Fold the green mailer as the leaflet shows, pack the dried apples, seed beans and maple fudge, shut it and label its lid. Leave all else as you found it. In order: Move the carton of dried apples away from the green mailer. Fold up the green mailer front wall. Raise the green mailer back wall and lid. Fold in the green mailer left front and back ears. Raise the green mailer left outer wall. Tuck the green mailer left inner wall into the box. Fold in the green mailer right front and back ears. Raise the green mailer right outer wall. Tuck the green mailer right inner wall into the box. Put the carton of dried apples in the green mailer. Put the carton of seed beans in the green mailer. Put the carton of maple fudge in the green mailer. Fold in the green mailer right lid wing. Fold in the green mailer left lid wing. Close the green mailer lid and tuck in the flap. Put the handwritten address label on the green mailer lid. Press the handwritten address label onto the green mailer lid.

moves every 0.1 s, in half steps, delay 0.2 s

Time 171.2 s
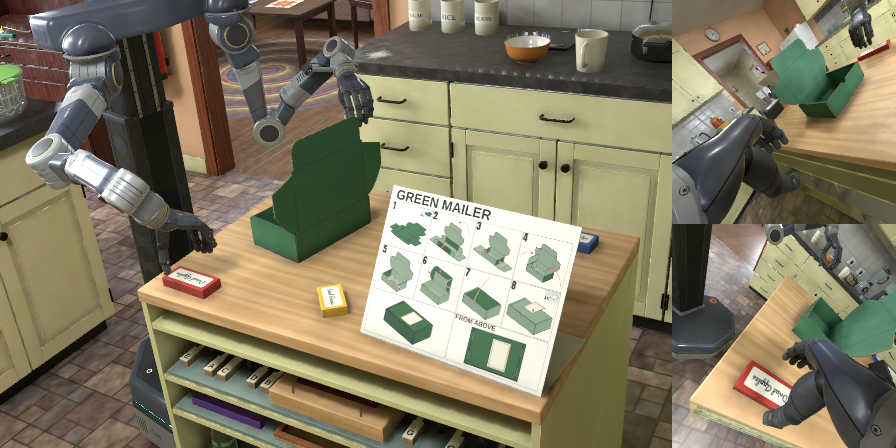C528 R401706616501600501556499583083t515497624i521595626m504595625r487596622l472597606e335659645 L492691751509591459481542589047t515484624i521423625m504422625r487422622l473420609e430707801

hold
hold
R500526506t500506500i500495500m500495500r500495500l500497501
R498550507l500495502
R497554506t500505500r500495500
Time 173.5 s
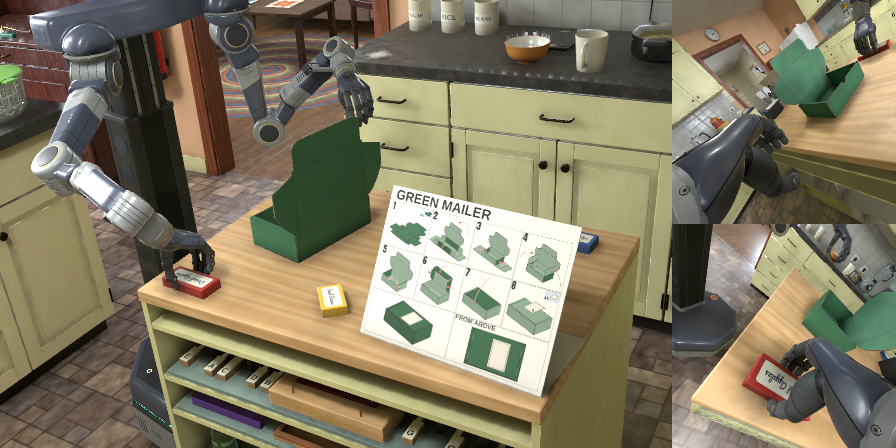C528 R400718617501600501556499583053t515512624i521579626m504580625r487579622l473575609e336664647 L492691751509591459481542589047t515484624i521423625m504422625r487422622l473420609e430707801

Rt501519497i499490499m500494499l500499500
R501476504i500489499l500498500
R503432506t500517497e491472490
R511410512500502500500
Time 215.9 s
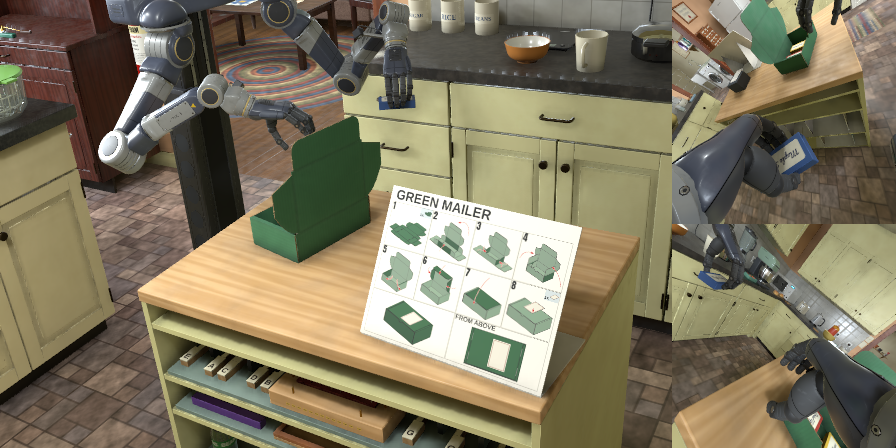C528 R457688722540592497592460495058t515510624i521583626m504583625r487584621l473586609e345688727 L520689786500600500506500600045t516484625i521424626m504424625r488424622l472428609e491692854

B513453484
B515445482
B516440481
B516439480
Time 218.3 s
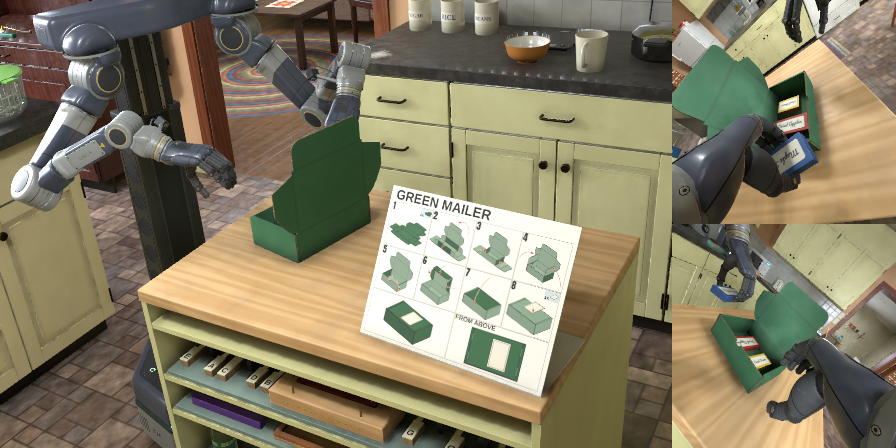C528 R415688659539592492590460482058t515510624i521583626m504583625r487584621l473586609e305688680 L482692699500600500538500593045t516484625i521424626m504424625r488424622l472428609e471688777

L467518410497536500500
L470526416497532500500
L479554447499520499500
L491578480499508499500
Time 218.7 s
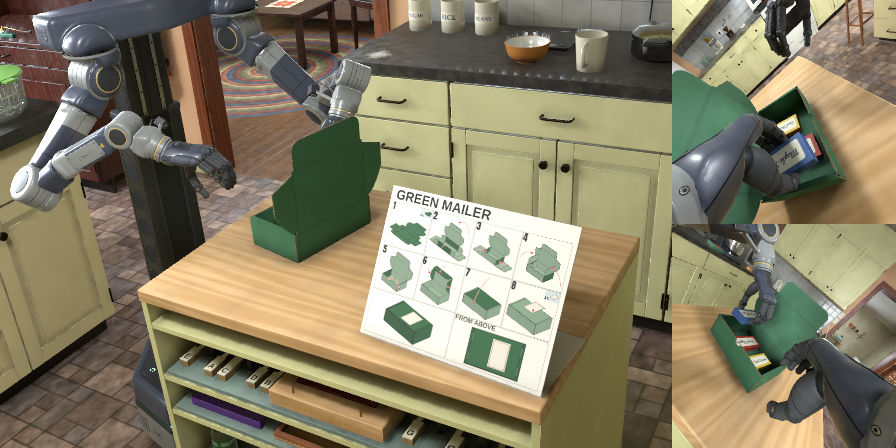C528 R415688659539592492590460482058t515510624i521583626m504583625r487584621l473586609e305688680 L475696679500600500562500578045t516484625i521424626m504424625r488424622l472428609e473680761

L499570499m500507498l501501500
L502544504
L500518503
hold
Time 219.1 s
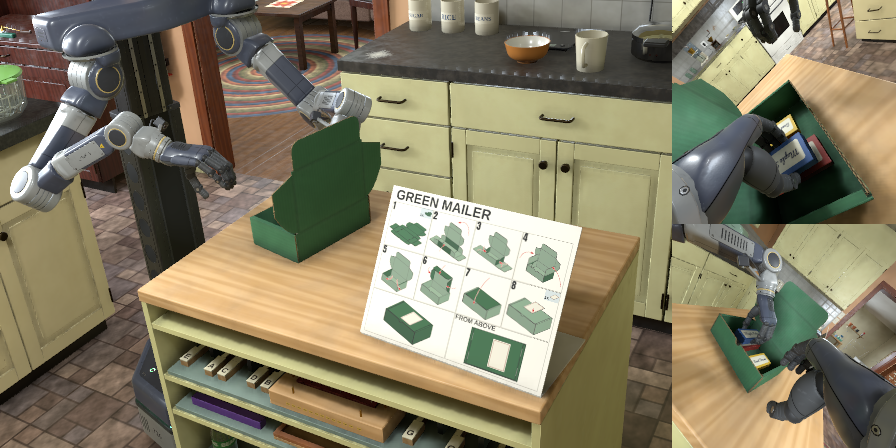C528 R415688659539592492590460482058t515510624i521583626m504583625r487584621l473586609e305688680 L472710671500600500569500572045t516484625i521424626m504424625r488424622l472428609e470681757

L499498501
hold
L500500503t500486498i500507499m500505499r500502500
Lt500495500i500502500m500502500r500501500
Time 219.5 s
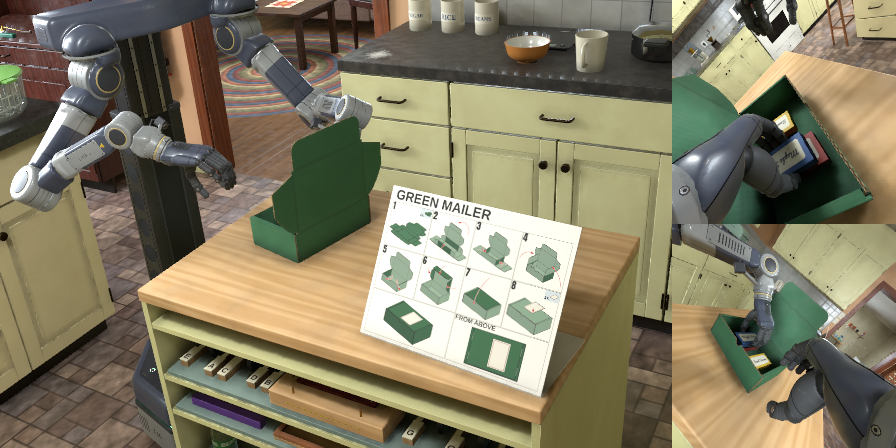C528 R415688659539592492590460482058t515510624i521583626m504583625r487584621l473586609e305688680 L472713671500600500569500572045t516484625i521424626m504424625r488424622l473429609e469682757

L500498503t500501500i500499500m500499500r500499500l500499500
Lt500502500i500498500m500498500r500498500l500497500
Lt500503500i500497500m500497500r500496500l500496500
Lt500504500i500496500m500496500r500495500l500495500
Lt500505500i500494500m500494500r500493500l500488500
Lt499503500
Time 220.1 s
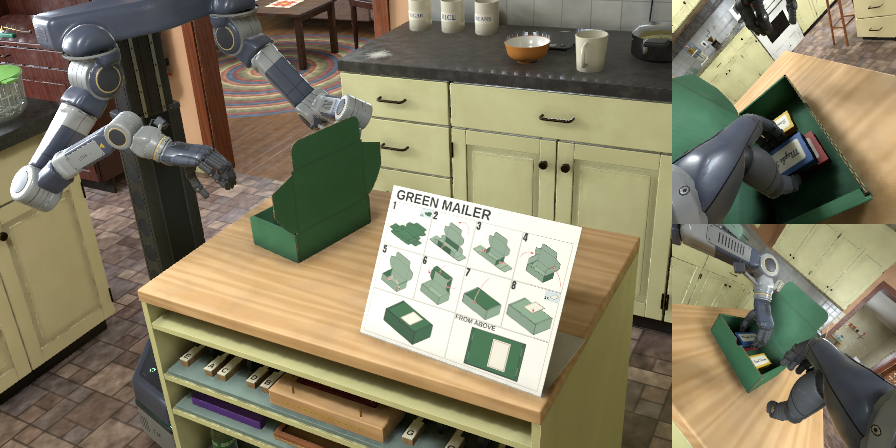C528 R415688659539592492590460482058t515510624i521583626m504583625r487584621l473586609e305688680 L472713671500600500569500572051t516487625i521421626m504422625r488421622l473425609e469682757

hold
Lt499500500l500498500
L499494501
L499474501e511486497
L500450503
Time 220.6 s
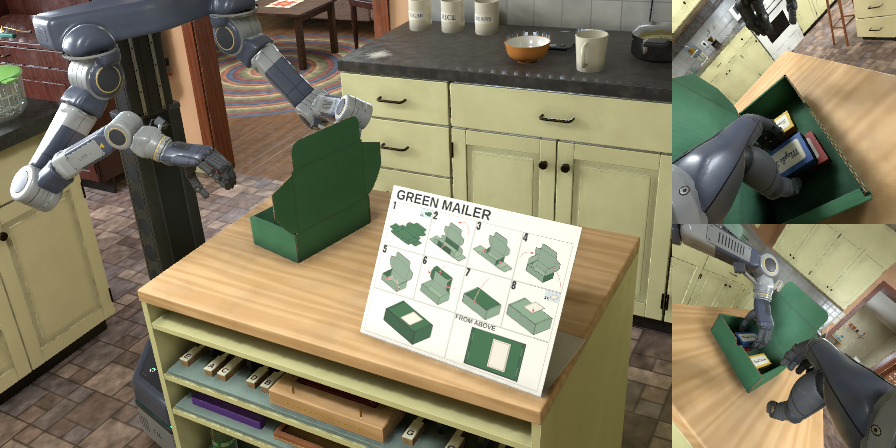C528 R415688659539592492590460482058t515510624i521583626m504583625r487584621l473586609e305688680 L472713671500600500569500572060t515491625i521416626m504416625r488415622l473414609e469682757

L500432503
L497426503
L497450503
hold
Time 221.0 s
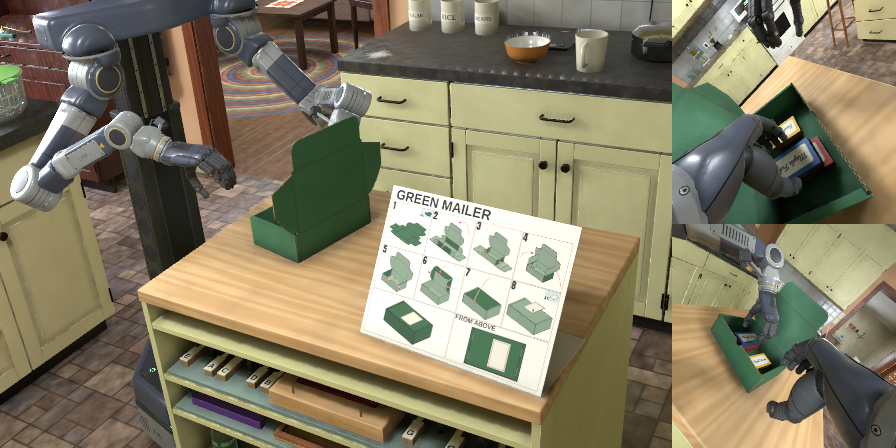C528 R415688659539592492590460482058t515510624i521583626m504583625r487584621l473586609e305688680 L472704671500600500569500572060t515491625i521416626m504416625r488415622l473414609e472679756

hold
hold
hold
hold
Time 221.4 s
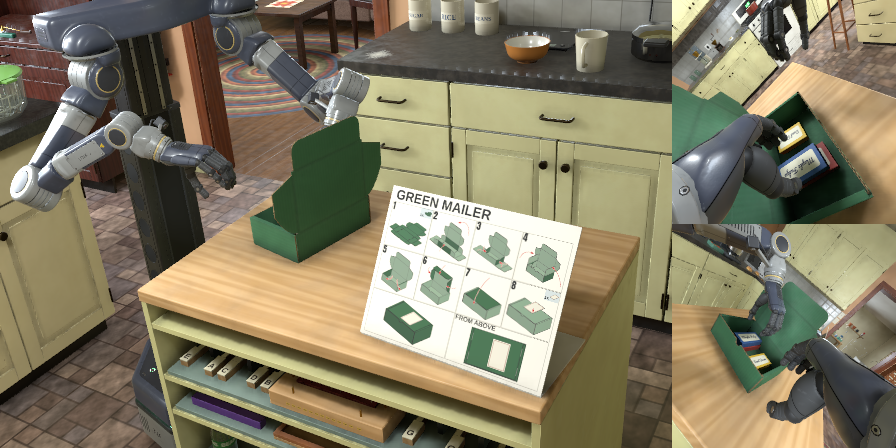C528 R415688659539592492590460482058t515510624i521583626m504583625r487584621l473586609e305688680 L472697671500600500569500572060t515491625i521416626m504416625r488415622l473414609e473676755

R511502474520506494500t500502500i500499500m500499500r500497500l500497500 L489496506499480501500t500493500i500508500m500509500r500508500l500508500
R524502446541510489500t501508500i500496500m500498500 L479496508497462500500t500489500i500511500m500512500r500512500l500512500
R528502436549512486500t500503500i500499500m500499500 L473496508496454499500t500489500i500511500m500512500r500512500l500511500
R528504436548514485500t500509499i500495499m500497499 L473496508497452500500t500489500m500506500r500505500l500505500
R527506437548514485500t500498500i500499500m500498500 L473494508496452502500t500497500i500506500m500505500r500506500l500504500
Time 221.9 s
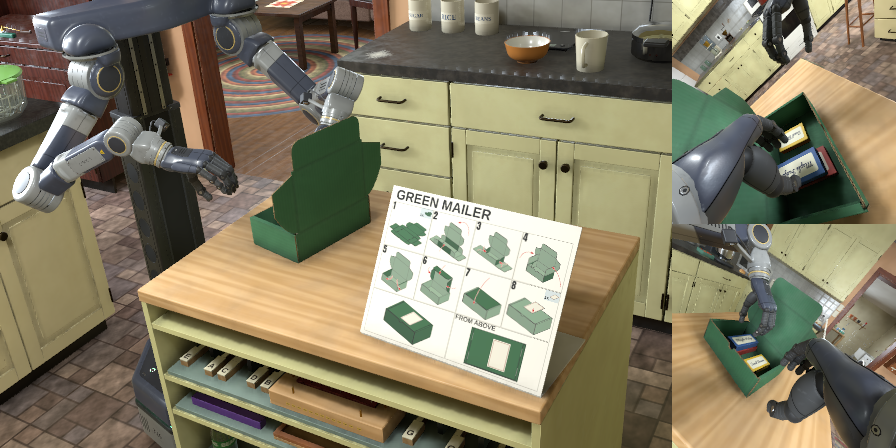C528 R419688652544590508587460470052t515514625i521581626m504582625r487581621l473583610e309688676 L469697672500600498555501584043t515483625i521424626m504426626r488424622l473423609e470682760

R528506439548512485500 L475494509494454500500t500496500i500505500l500504500
R528506439546512486500e532496472 L473496510497454500500t500497499i500503499
R528506439546514486500t500498500i500501500e532494472 L473496508497454500500t501490498i500505499m500503499
R528506439546514486500e535496475 L473496508497454500500t500498500i500501500m500501500
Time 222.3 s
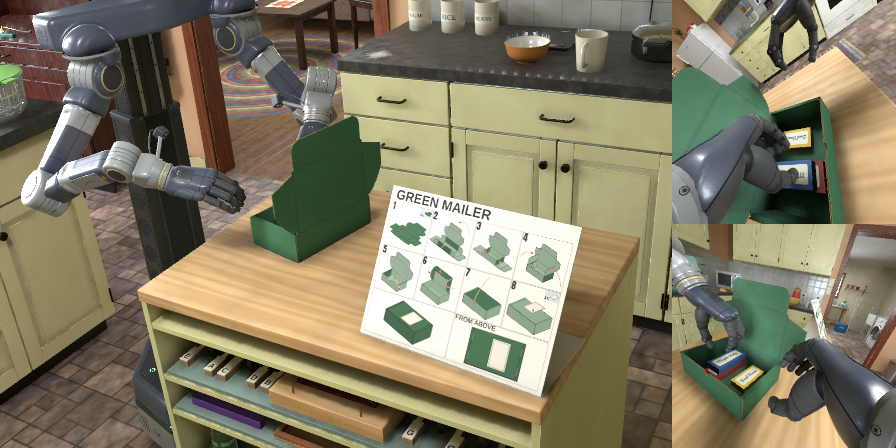C528 R426689639555576535579466448051t515514624i521580625m504580625r487581621l473583609e316689671 L463696673501600495522504598030t515477625i521432626m504432626r488432622l473429609e464690764

R528508439548514485500e541498478 L473496508497454500500
R527508440548514485500 L472496509497452500500
R528508441546514486500 L473496510497452500500i500499500
R533508443545514488500 L475496509497454500500e486504486
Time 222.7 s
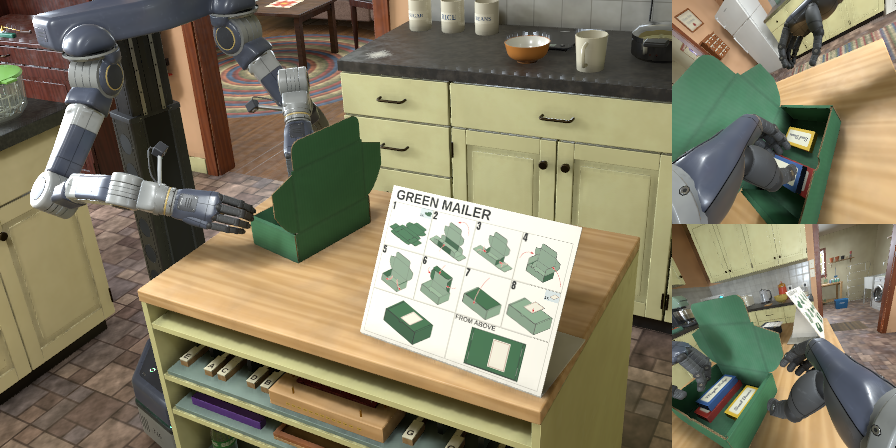C528 R433690625567553553570481431052t515513624i521580625m504580625r487581621l473583609e324688666 L458695674503600494486507599025t515473624i521433625m504433625r488432622l473430609e459694764

R538506445541512489500 L473496508496454499500
R558504451527508492500 L475496506496454499500
R580500460511504497500 L477502506497456500500
R586500491e567472473 L486522503499466501500
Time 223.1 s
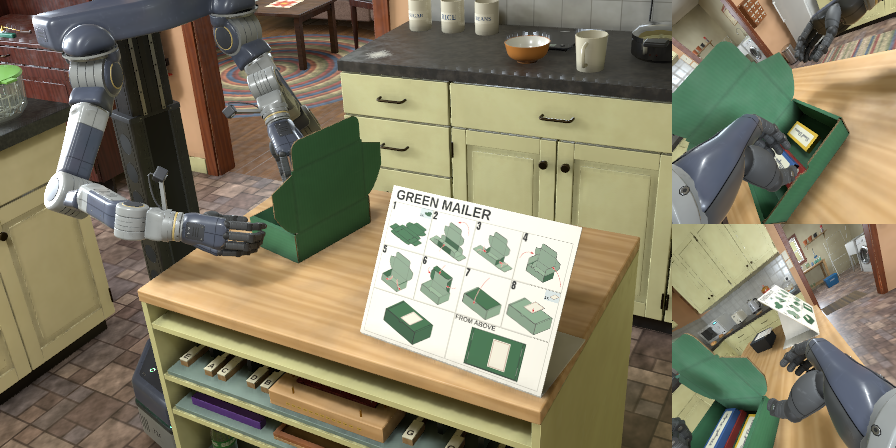C528 R439691614574530560563497422052t515513624i521580625m504580625r487581621l473583609e333686662 L453695676505600492457509590026t515474625i521433625m504433625r488432622l473430609e456695762

R577498518e548484488 L494538500500476500500
R546498522 L500528500499488499500
L499508501
L499500501500500500500
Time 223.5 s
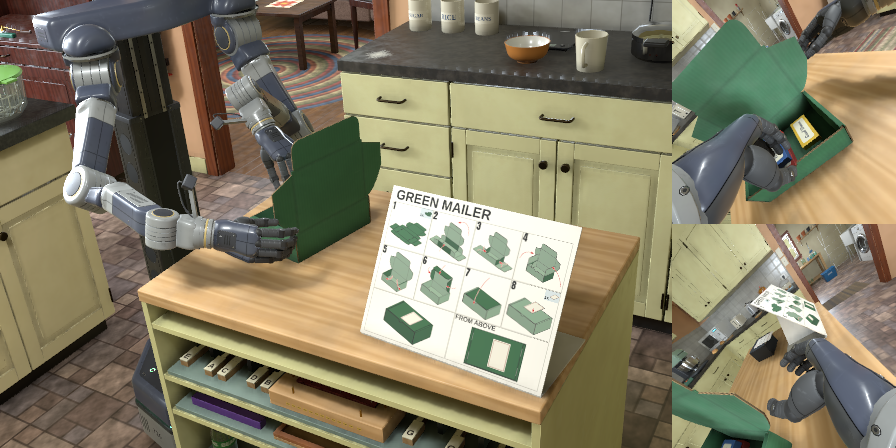C528 R457691611576525560562501422052t515513624i521581625m504580625r487581621l473583609e347681656 L450699676507599492435510575026t515474625i521433625m504433625r488432622l473430609e451696760

L499498501
L500502503t500495500i500504500m500505500r500505500l500504500
L500516503t500494500i500505500r500506500l500505500
L500532503t500494500i500505500m500506500r500506500l500505500
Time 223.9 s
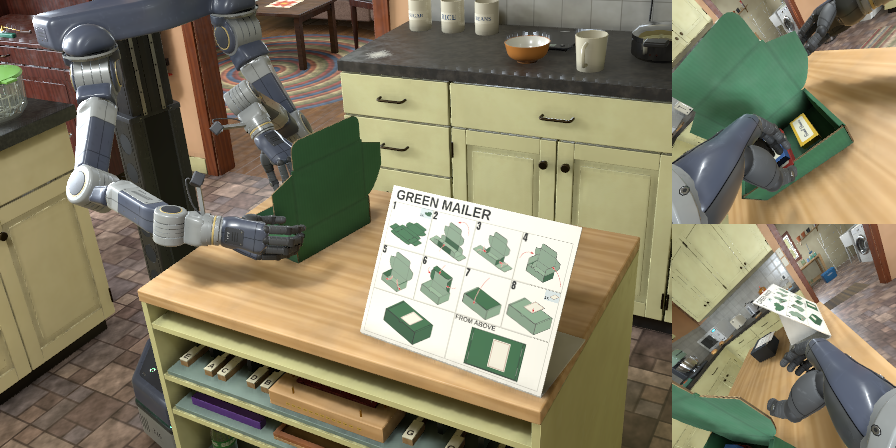C528 R458691611576526560562500421052t515513624i521581625m504580625r487581621l473583609e347681656 L450700675507599492434511574026t515474625i521433625m504433625r488432622l473430609e451697760

L500538503t500495500i500505500m500506500r500506500l500506500
L501534501t500495500i500505500m500506500r500506500l500506500
L503522500t500495500i500505500m500506500r500506500l500506500
L503508500t500495500i500505500m500506500r500506499l500506500
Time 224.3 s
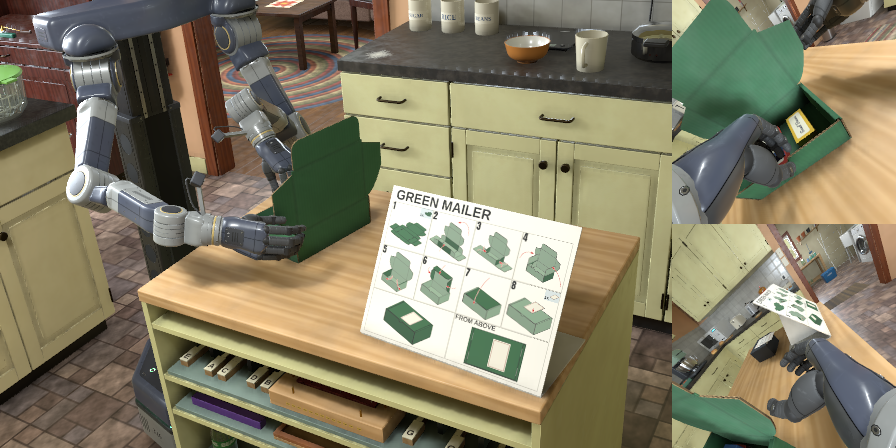C528 R458691611576526560562500421052t515513624i521581625m504580625r487581621l473583609e347681656 L450706675507599492434511574013t515467625i521438625m504440626r488439622l472436609e449699763

L501502501t500494500i500505500m500506500r500506499l500506500
Lt500500499i500506500l500505500
Lt500493498i500502499m500502499r500505500l500506500
L501502501t502476490i499510495m501506496
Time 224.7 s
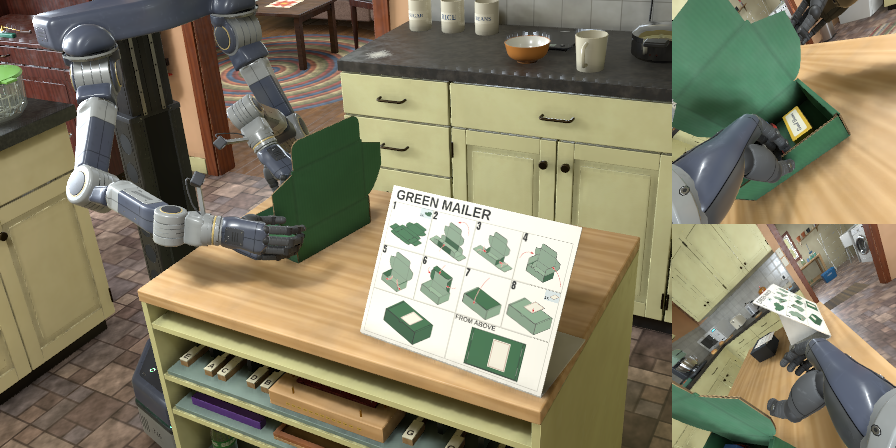C528 R458691612576526560562500421052t515513624i521581625m504580625r487581621l473583609e347681656 L450709675507599492434511574002t515463625i521445626m504447626r488447621l472444610e448700765

L500508503t505461480i499517491m501510494r500504498
R499496507 L500516503t507455472i498521489m501512493r501507497
R490498516500496500500 L502522504i500521489r501507496l501502499
R484500523500492500500 L502528504t507457473
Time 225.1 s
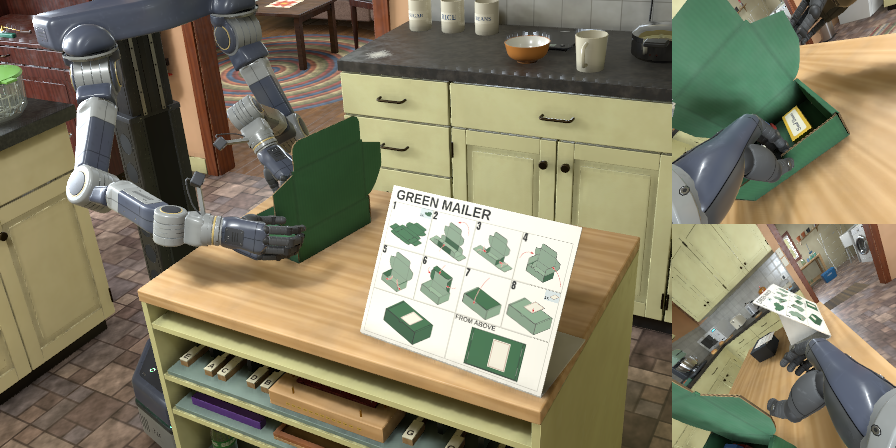C528 R458691611576526560562500421052t515513624i521581625m504580625r487581621l473583609e347681656 L450710675507599492434511574000t515460624i519448624m504449625r487449622l472449610e448700765

R482500527501492501500 Lr501506497
R484500531501492501500
R487500537501490501500
R491498541501490501500t500498500 L500528503
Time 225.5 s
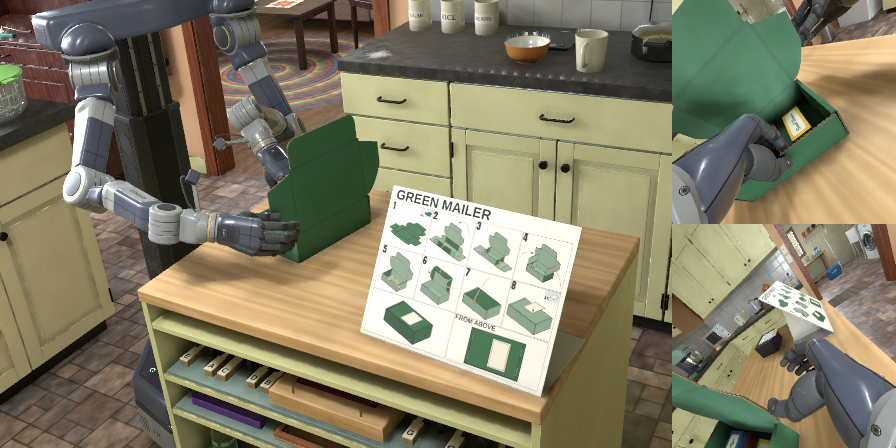C528 R455690617573526563565501424051t515515624i521581625m504580625r487581621l473583609e343683658 L450710675508599491435512575000t515459624i521448625m501449625r487450621l472449610e447701766

R497492544501490501500
R504486545500490500500t501495500e486500500
R511480544500494500500
R516480543t502494501
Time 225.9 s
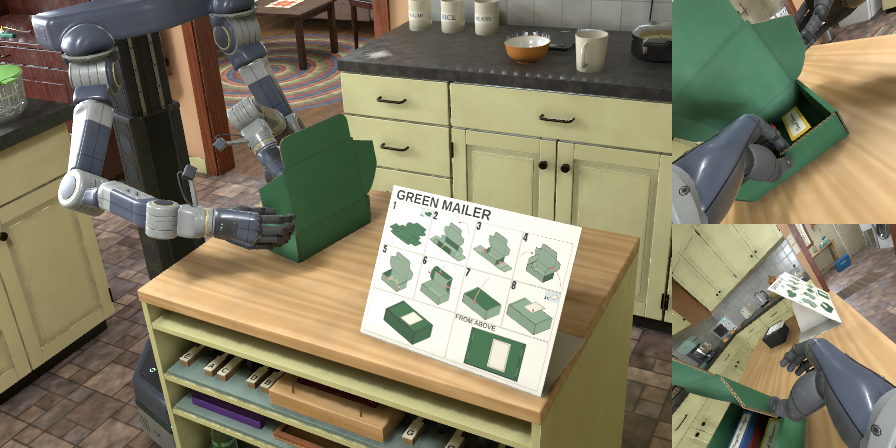C528 R452690625568526569571502429049t514517624i521581625m504580625r487581621l473583609e340685659 L450710675508599491435512575000t515459624i521448624m502449625r487450621l472449610e447701766

R524482542t503494501
R529480536t503494501
R533480529
R532482519
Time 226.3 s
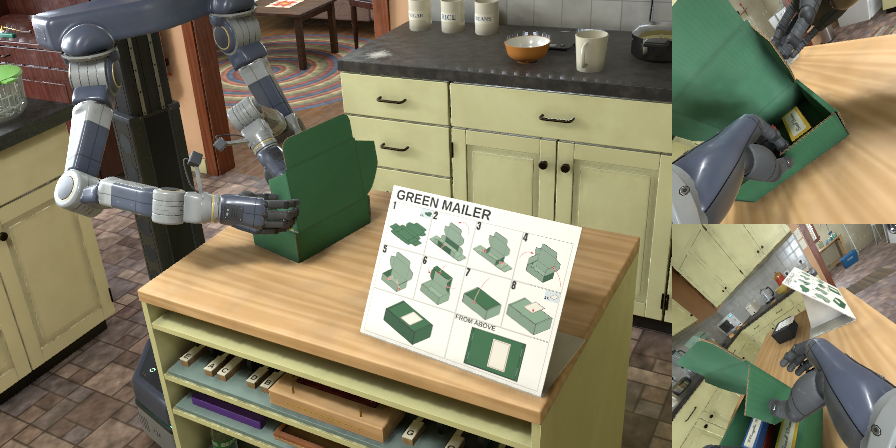C528 R455686633567526570572502431052t514513624i521581625m504580625r487581621l473583609e339685660 L450710675508599491435512575000t515459624i521448625m502449625r487450621l472449610e447701766

R521490509t502500500
Rt502501500
Rt502502500
Rt501503500
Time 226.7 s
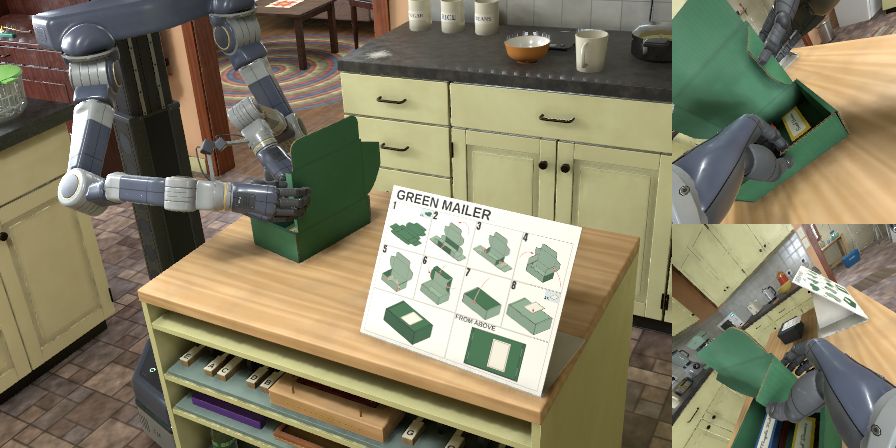C528 R461683637566526570572502431056t515509625i521581625m504580625r487581621l473583609e342684659 L450710675508599491435512575000t515459624i521448625m502449625r487450621l472449610e447701766

Rt501503499
Rt501503499
R504500498t501503499
hold
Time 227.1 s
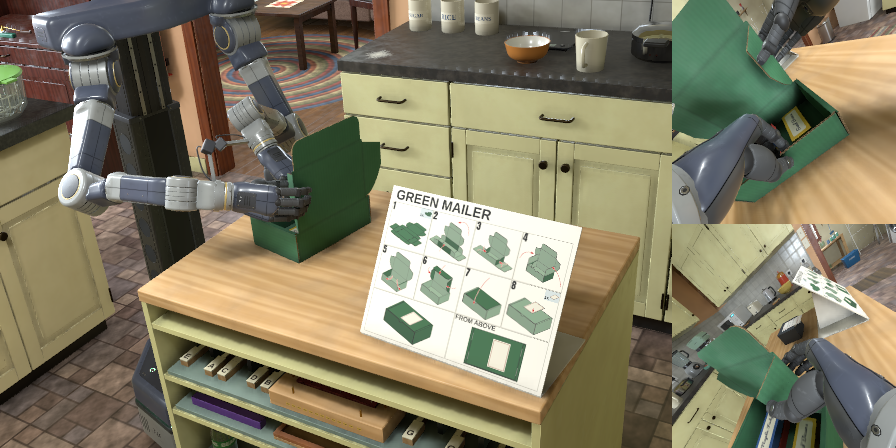C528 R461683637567526570572502431054t516511625i521581625m504580625r487581621l473583609e342684659 L450710675508599491435512575000t515459624i521448625m502449625r487450621l472449610e447701766

R504502498t500502500
hold
Rt499502501
hold
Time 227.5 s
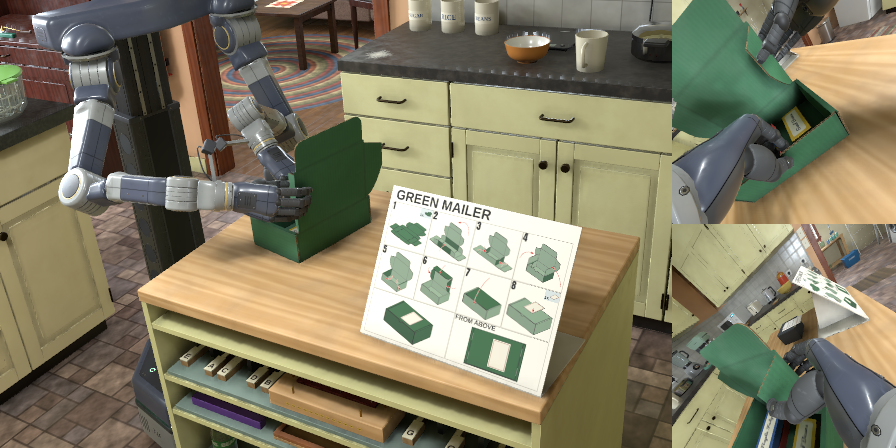C528 R461683637567526570572502431053t516513624i521581625m504580625r487581621l473583609e342684659 L450710675508599491435512575000t515459624i521448625m502449625r487450621l472449610e447701766

R506500503501500501500t499506500i500495500m500495500r500495500l500496500
R514498505504500504500t499505500
R519496507506500506500t499500500i500495500m500495500r500495500
R516496510i500495500m500495500r500495500l500496500
